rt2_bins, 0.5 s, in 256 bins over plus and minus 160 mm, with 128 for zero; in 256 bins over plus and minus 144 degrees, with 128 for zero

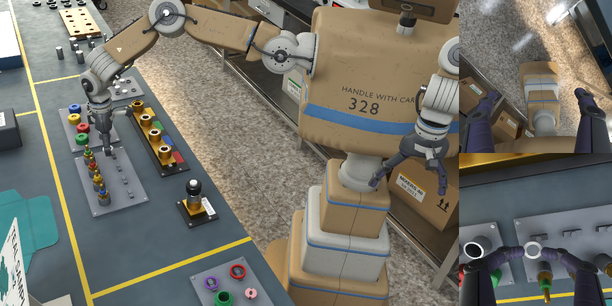R 96 -760 24, 0 -1 -100, 91 41 0, 24, tips 0 -24 131, 0 16 131. L 282 31 192, 0 0 -100, 0 -100 0, 126, tips 0 75 146, 0 -74 147. Base. Camera 1032 -276 828, -77 -10 -63, -15 99 4

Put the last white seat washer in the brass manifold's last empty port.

0 34 134 156 128 128 128 236 128 128 128 128 128 128 128 128 128 128 128 128 0 128 128 128 128 128 128 128 128 128
